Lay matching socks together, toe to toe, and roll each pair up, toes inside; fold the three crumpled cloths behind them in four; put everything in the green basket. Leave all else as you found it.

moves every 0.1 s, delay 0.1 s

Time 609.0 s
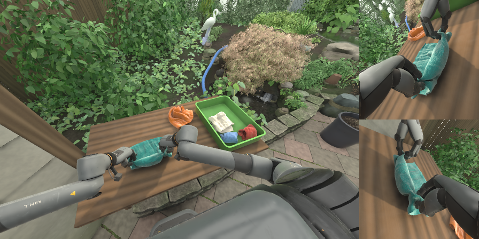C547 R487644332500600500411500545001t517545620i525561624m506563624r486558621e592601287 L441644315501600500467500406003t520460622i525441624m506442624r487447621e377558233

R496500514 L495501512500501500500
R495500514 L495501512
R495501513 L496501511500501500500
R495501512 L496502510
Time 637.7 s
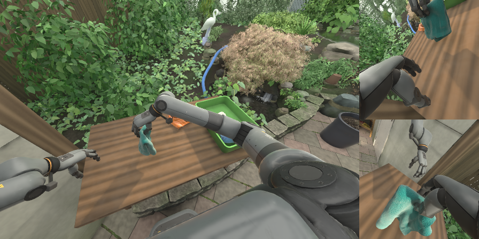C547 R456619342480598494407479471006t517539622i525561625m506561625r487555621e567588316 L397635306501600500465500406070t516496624i527410625m506410625r484410621e377532214

hold
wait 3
R506498503500503500500
R511495506500506501500
R516493508500508501500
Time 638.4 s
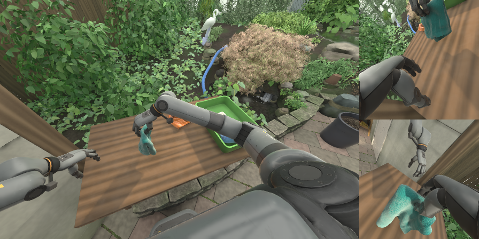C547 R458618343480598495406479474006t517539622i525561625m506561625r487555621e568587316 L397636306501600500465500406070t516496624i527410625m506410625r484410621e377532214

R519493509499510501500
R521492511499511502500
R522492512500512502500
R523491514500513502500
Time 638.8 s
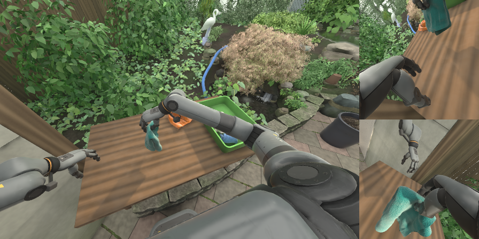C547 R466615347477597497403477489005t516539622i525561625m506561625r487555621e577587313 L397635306501600500465500406070t516496624i527410625m506410625r484410621e377532214

R525491514500513501500
R526491515500513501500
R526491515500513502500
R525492515500513502500t504521491i499485494
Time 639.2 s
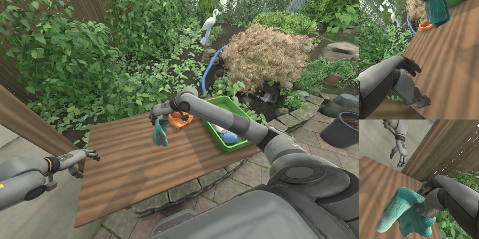C547 R477611354474597502404474508005t516539622i525560625m506561625r487555621e587586308 L397635306501600500465500406070t516496624i527410625m506410625r484410621e377532214

R525494515500513502500m500490496
R525494516500512502500 L500500500
R525495517501511501500
R524495518501511501500
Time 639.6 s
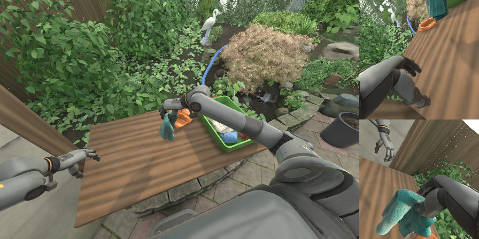C547 R488608361472596507408471526005t515539622i525560625m506561625r487555621e595585303 L397635306501600500465500406070t516496624i527410625m506410625r484410621e377532214

R525494519501511502500
R526494520501511502500
R526495520500511501500
R526495521501511502500
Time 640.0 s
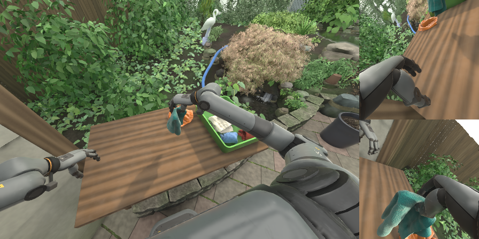C547 R499605370472595513414469540005t514539622i525560624m506561625r487555621e601584298 L397635306501600500465500406070t516496624i527410625m506410625r484410621e377532214

R526495522501511502500
R526496522501511501500
R526496522501511501500
R526498521501510502500
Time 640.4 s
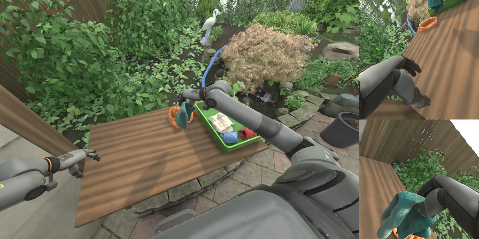C547 R511603379472594519423466553005t514539622i525560624m506561625r487555621e604583295 L397635306501600500465500406070t516496624i527410625m506410625r484410621e377532214

R525498522502510502500
R524498522502510501500
R523498521501509501500i499486495
R523499521501509501500
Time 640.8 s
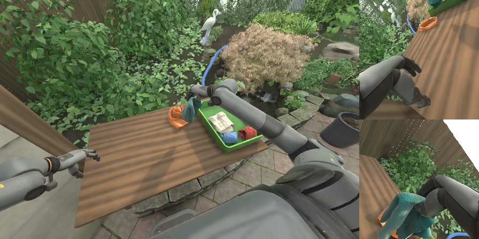C547 R522602389473593525432463564005t514539622i525559624m506561625r487555621e605583293 L397635306501600500465500406070t516496624i527410625m506410625r484410621e377532214

R523500521502509501500
R522501521502509501500
R522500521502509501500
R521499522502509501500
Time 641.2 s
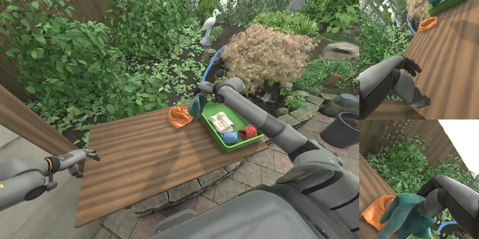C547 R532603398475592530442461571004t513539622i525559624m506561625r487555621e605583292 L397635306501600500465500406070t516496624i527410625m506410625r484410621e377532214

R521500522502509501500
R521500521502508501500
R520500521502508501500
R520499521502508501500
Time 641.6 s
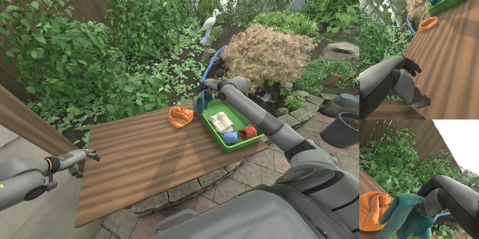C547 R541603408477591536452458577004t513539622i525558624m506561626r487555621e604584293 L397635306501600500465500406070t516496624i527410625m506410625r484410621e377532214

R519500521502507501500
R519500520502507501500r500498500
R518500519501506500500t507521492
R518499519501505500500
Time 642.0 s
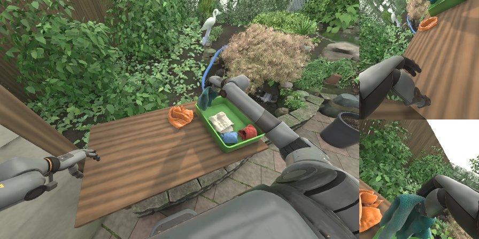C547 R550603417480589540461455580004t513539622i525558624m506561626r487555622e601585296 L397635306501600500465500406070t516496624i527410625m506410625r484410621e377532214

R517499519501505500500
R516501518500505500500t507522491
R516503517500504500500i499486494m500489495
R517505517500503500500
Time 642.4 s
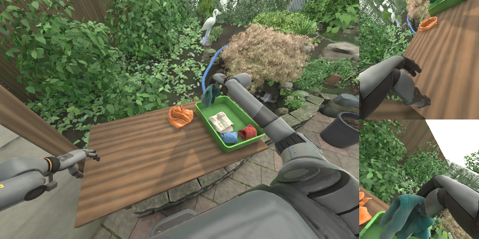C547 R557603425482589541466455583004t512539622i525558624m506562626r487555622e599584300 L397635306501600500465500406070t516496624i527410625m506410625r484410621e377532214

R517507517500503499500
R515508516500503499500
R513510515500503500500
R511511513499502500500
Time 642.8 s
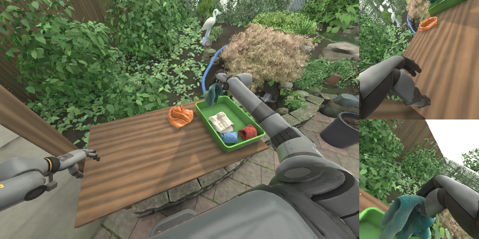C547 R564607432485590542469456584004t512539622i525558624m506562626r487555622e596582304 L397635306501600500465500406070t516496624i527410625m506410625r484410621e377532214

R508511510
R505512507
R503514505
R502516504
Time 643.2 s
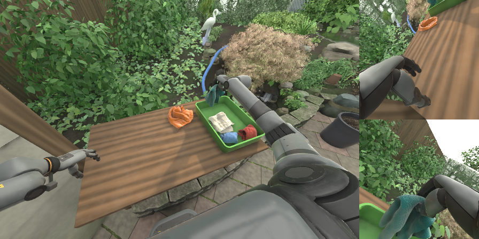C547 R567612436485590541470457585004t512539622i525558624m506562626r487555622e592581308 L397635306501600500465500406070t516496624i527410625m506410625r484410621e377532214

R501518504501501500500
R501518504
R501517503
R501514502
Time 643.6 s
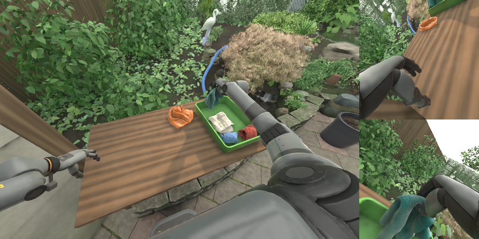C547 R568620438485590542471456585004t512539622i525558624m506562626r487555622e589583309 L397635306501600500465500406070t516496624i527410625m506410625r484410621e377532214

R501511501
R500506501
hold
hold
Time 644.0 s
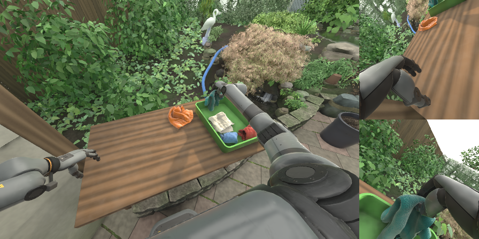C547 R568624439485590542471456585004t512539622i525558624m506562626r487555622e587583310 L397635306501600500465500406070t516496624i527410625m506410625r484410621e377532214

hold
hold
hold
hold
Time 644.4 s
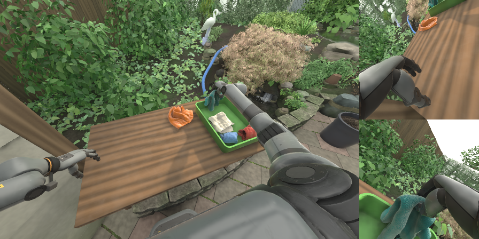C547 R568624439485590542471456585004t512539622i525558624m506562626r487555622e587583310 L397635306501600500465500406070t516496624i527410625m506410625r484410621e377532214

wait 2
R501502498
R502505497
R502508496
R501510495
R502510494501500500500
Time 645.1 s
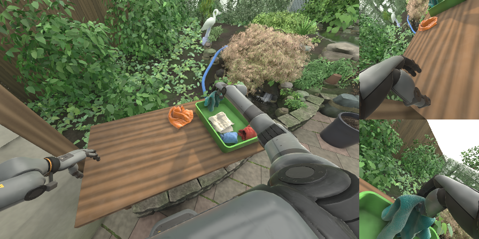C547 R569626438485590542471456585004t512539622i525558624m506562626r487555622e588584309 L397635306501600500465500406070t516496624i527410625m506410625r484410621e377532214

R502509494502500501500
R503510493
R503511492
R503511491501500500500
